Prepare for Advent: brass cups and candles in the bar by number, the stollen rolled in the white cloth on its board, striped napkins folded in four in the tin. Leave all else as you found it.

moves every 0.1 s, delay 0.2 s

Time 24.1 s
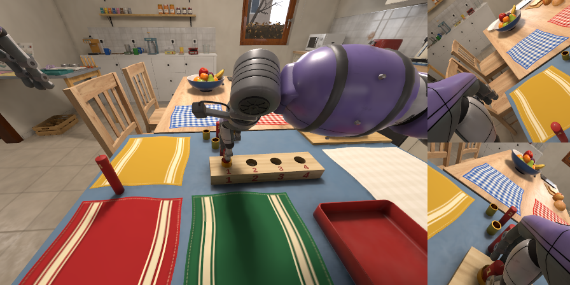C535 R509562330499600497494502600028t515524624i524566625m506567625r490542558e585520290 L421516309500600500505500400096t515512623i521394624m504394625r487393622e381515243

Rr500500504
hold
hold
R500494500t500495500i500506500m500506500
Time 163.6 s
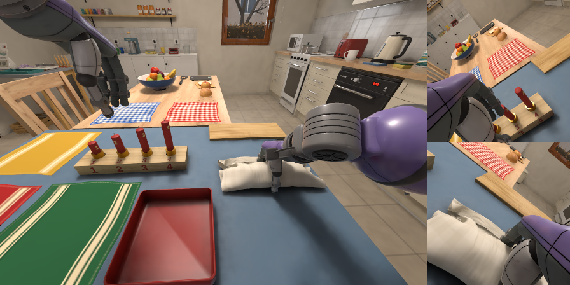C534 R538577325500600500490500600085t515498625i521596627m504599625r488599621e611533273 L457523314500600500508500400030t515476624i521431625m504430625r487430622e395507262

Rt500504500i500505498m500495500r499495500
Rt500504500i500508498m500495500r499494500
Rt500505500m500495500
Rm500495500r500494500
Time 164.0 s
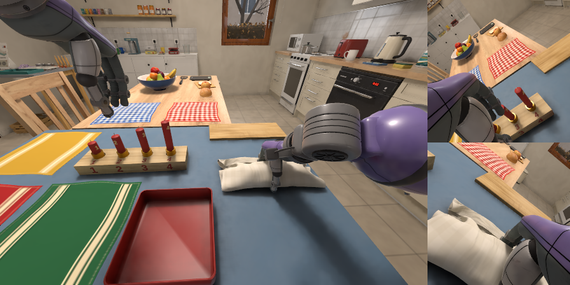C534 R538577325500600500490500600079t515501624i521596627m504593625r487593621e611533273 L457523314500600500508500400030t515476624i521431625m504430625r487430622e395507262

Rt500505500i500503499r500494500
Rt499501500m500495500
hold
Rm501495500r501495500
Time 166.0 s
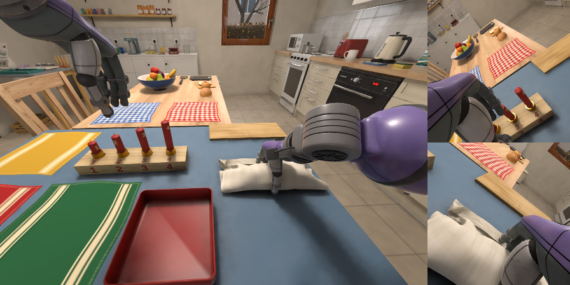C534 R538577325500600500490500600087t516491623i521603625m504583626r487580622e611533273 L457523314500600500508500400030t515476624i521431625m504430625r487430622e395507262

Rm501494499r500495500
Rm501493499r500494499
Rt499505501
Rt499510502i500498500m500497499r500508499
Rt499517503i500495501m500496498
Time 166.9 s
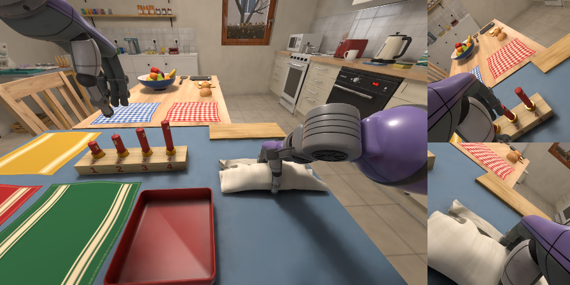C534 R538577325500600500490500600080t517495625i521594627m503585626r487586621e611533273 L457523314500600500508500400030t515476624i521431625m504430625r487430622e395507262

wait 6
R500500500
R500498500
R500496500e502495499
R500494501
R500492500
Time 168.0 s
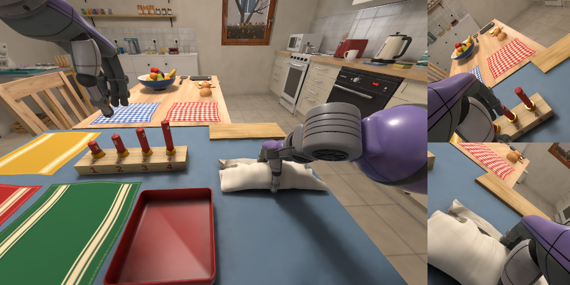C534 R538577325500600500490500600079t517496625i521595627m504587626r487585621e611533273 L457523314500600500508500400030t515476624i521431625m504430625r487430622e395507262

R500491500
R500492500
R500492500
R500494500
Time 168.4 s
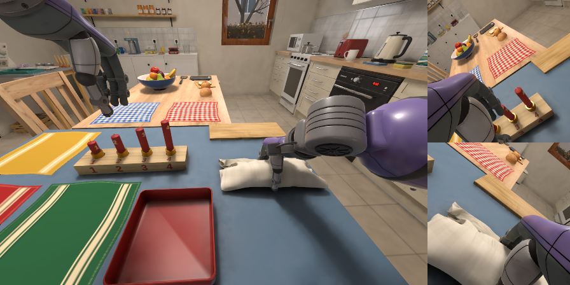C534 R538574325500600500490500600079t517497625i521595627m504587626r487585621e611531273 L457523313500600500508500400030t515476624i521431625m504430625r487430622e395507262

R500495500
hold
hold
hold
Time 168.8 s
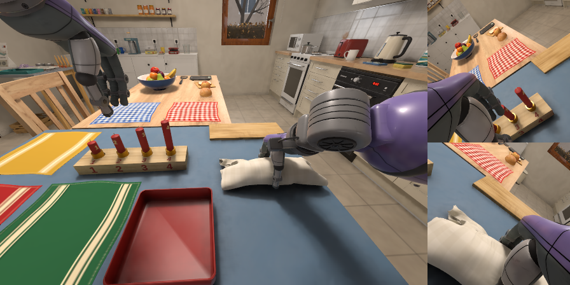C534 R538572325500600500490500600079t517497625i521595627m504587626r487585621e611530273 L457523313500600500508500400030t515476624i521431625m504430625r487430622e395507262

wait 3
R500496501
R500493502
R499488503
R499485504
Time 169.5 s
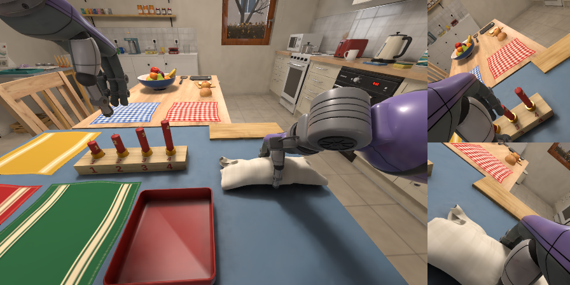C534 R538571325500600500490500600079t517497625i521595627m504587626r487585621e611530273 L457523313500600500508500400030t515476624i521431625m504430625r487430622e395507262

R500482509
R500481513
R499483518
R498487521
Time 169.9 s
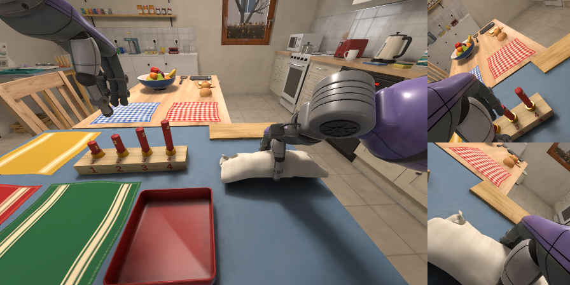C534 R538566328500600500490500600079t517497625i521595627m504587626r487585621e609527275 L457523313500600500508500400030t515476624i521431625m504430625r487430622e395507262

R498492524
R499496525
R499499526
R498499525e491498509
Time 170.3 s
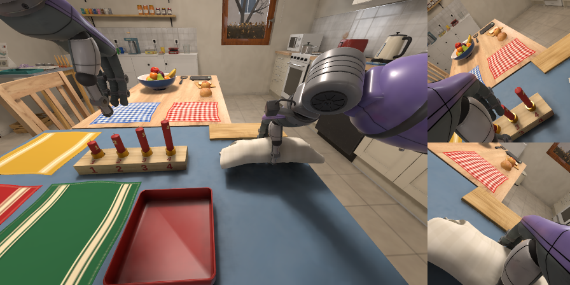C534 R537561337500600500490500600079t517497625i521595627m504587626r487585621e605526279 L457523313500600500508500400030t515476624i521431625m504430625r487430622e395507262

R498499525e490497509
R498498526e490498509
R499499526e490500509
R499499526501500500500e488500510
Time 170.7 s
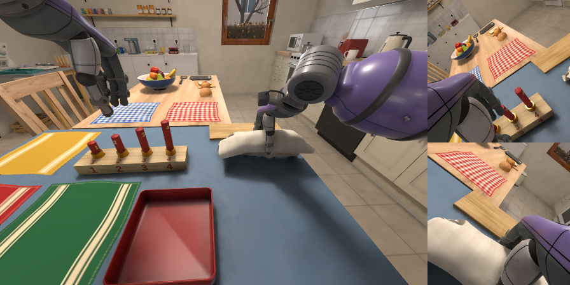C534 R536561347500600499490501600079t517497625i521595627m504587626r487585621e601526283 L457522313500600500508500400030t515476624i521431625m504430625r487430622e395507262

R498499525
R498499524
R499499523
R498498522
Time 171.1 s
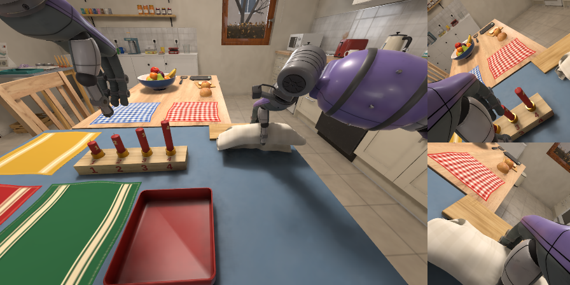C534 R535562358500600500490500600079t517497625i521595627m504587626r487585621e595526287 L457523313500600500508500400030t515476624i521431625m504430625r487430622e395507262

R499499519
R499499515
R499499511
R499498507
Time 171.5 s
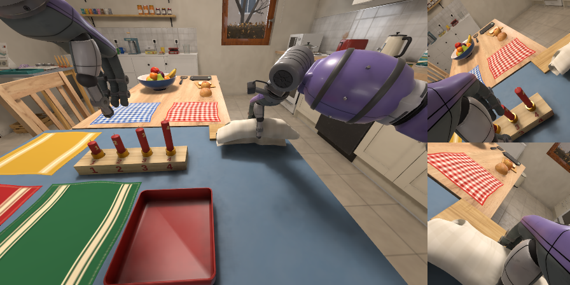C534 R535562366500600500490500600079t517497625i521595627m504587626r487585621e590526290 L457523314500600500508500400030t515476624i521431625m504430625r487430622e395507262

R500499504
hold
R500499500
hold
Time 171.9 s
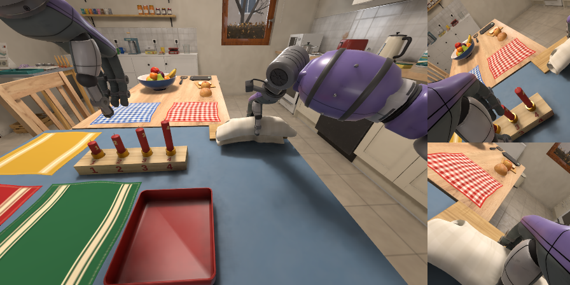C534 R534562369500600500490500600079t517497625i521595627m504587626r487585621e589526291 L457523314500600500508500400030t515476624i521431625m504430625r487430622e395507262

hold
hold
R500498499
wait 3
R500499502
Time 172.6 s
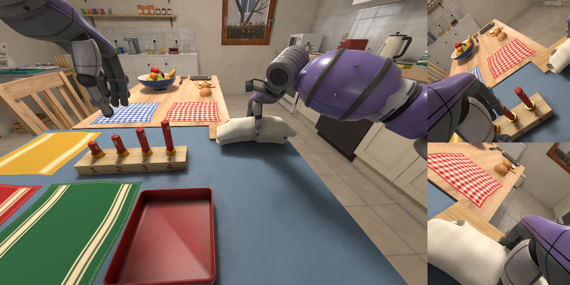C534 R534561369500600500490500600079t517497625i521595627m504587626r487585621e589526291 L457523314500600500508500400030t515476624i521431625m504430625r487430622e395507262

R500499505
R499500508
R498500511
R498500514
R498500515
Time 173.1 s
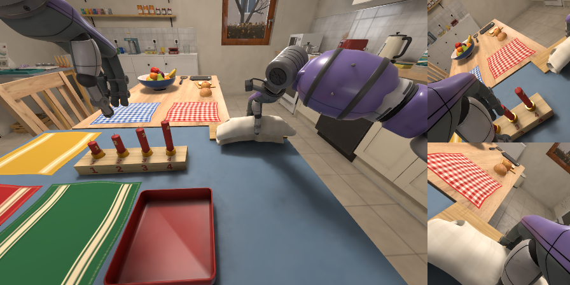C534 R534562371500600500490500600079t517497625i521595627m504587626r487585621e587526292 L457523314500600500508500400030t515476624i521431625m504430625r487430622e395507262

R498500516
R498501516
R498502516
R499504516
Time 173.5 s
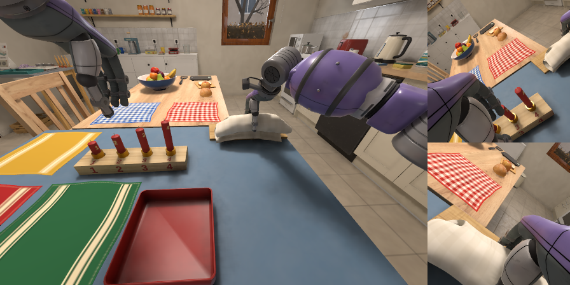C534 R533562378500600500490500600079t517497625i521595627m504587626r487585621e581526295 L457523314500600500508500400030t515476624i521431625m504430625r487430622e395507262

R499506515
R498507514
R498508513
R499508513
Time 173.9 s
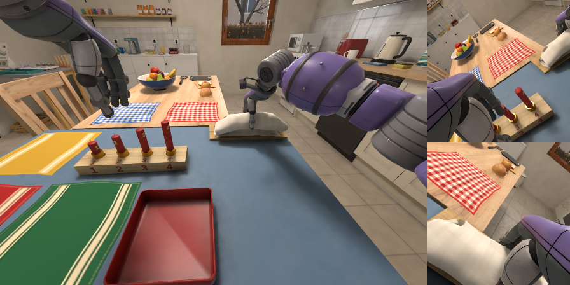C534 R533565384500600500490500600079t517497625i521595627m504587626r487585621e575528297 L457523314500600500508500400030t515476624i521431625m504430625r487430622e395507262

R499509513
R499509512
R499509511
R499508509
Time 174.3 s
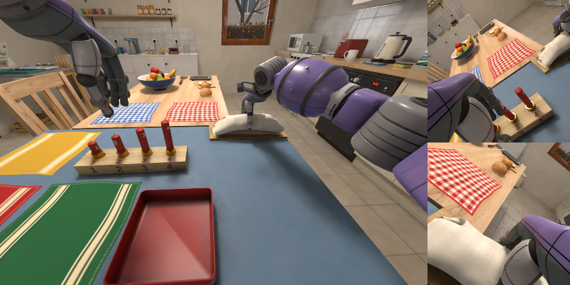C534 R532569389500600500490500600079t517497625i521595627m504587626r487585621e569529299 L457523314500600500508500400030t515476624i521431625m504430625r487430622e395507262

R499508507
R499507503
R500505501
R500503500
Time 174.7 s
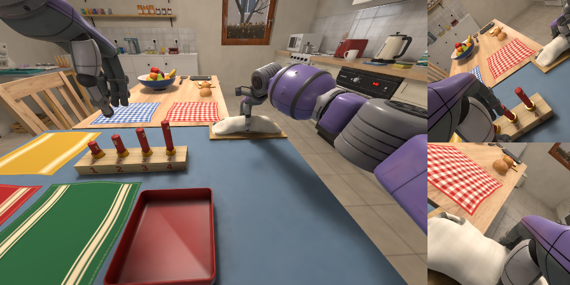C534 R531572393500600500490500600079t517497625i521595627m504587626r487585621e565531300 L457523314500600500508500400030t515476624i521431625m504430625r487430622e395507262

hold
Rm500488498
hold
hold
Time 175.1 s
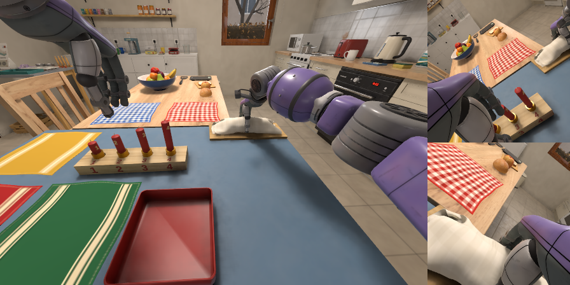C535 R534575393500600501492499600079t517497625i521595627m503587626r487585621e566532300 L457524315500600500506500400030t515476624i521431625m504430625r487430622e395508265

Rt499512502i500501500m501491499r500502501
R501500500t498503501i500505499m501502500r500510501
Rt498494499i500509498m500515500r500517501
R500500500t498491498i500510497m500519499r500518499
Rt499490497m500516499
Rt500495499
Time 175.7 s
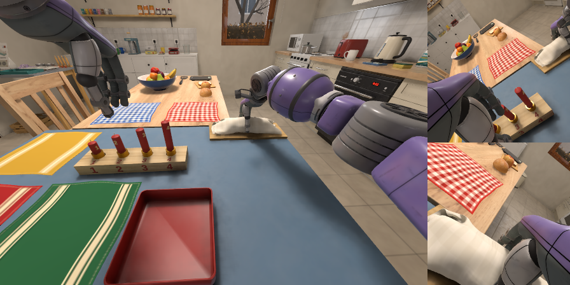C534 R532573393500600500490500600094t515492624i521603625m504599626r487602622e565531300 L457523314500600500508500400030t515476624i521431625m504430625r487430622e395507262

hold
R500499500
R500494500
R500487500
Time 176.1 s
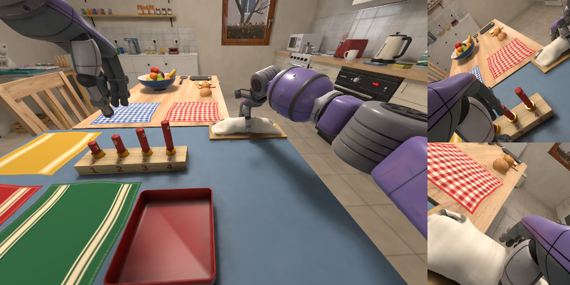C534 R532573393500600500490500600096t515488623i521606624m504607626r487606621e565531300 L457523314500600500508500400030t515476624i521431625m504430625r487430622e395507262

R500478500
R500471500
R499465496
R499462490
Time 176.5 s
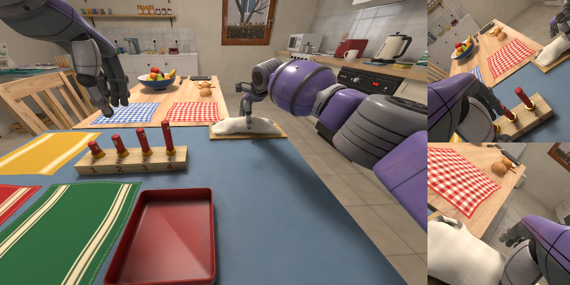C534 R532565393500600500490500600096t515488623i521606624m504607626r487606621e564527300 L457523314500600500508500400030t515476624i521431625m504430625r487430622e395507262

R499464479
R499471469
R499477463
R498482460499501500500
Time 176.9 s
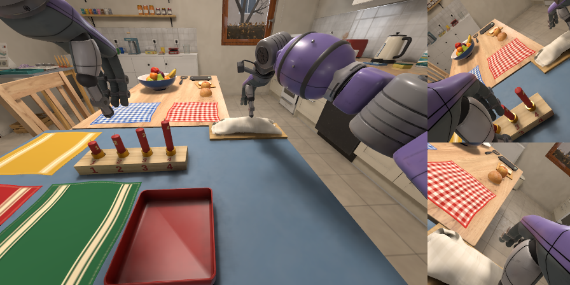C534 R531551385500600501490499600096t515488623i521606624m504607626r487606621e571521298 L457523314500600500508500400030t515476624i521431625m504430625r487430622e395507262

R497484458
R497484457
R498483458
R497484458499501501500
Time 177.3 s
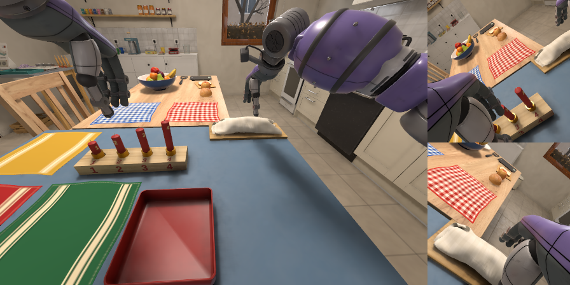C534 R531544369500600501491499600096t515488623i521606624m504607626r487606621e584518293 L457523314500600500508500400030t515476624i521431625m504430625r487430622e395507262

R497484458
R497484458
R497484459
R497484459499501500500e512488488
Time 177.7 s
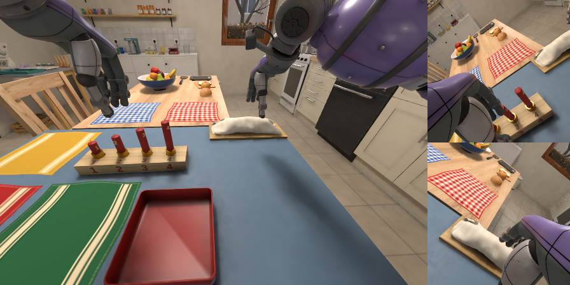C534 R530537352500600501492499600096t515488623i521606624m504607626r487606621e592515288 L457523314500600500508500400030t515476624i521431625m504430625r487430622e395507262

R497485461
R498486464
R498488470
R498490476
